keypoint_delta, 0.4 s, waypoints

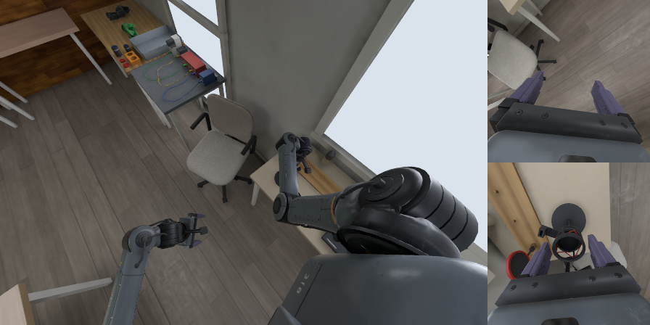R 255 865 405, 0 100 0, -82 0 -57, 71. L -189 798 85, 25 95 19, -10 22 -97, 94. Base. Camera 1046, 0 89 45, 100 0 0

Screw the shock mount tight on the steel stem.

R500500500479500486520500515 B500500500
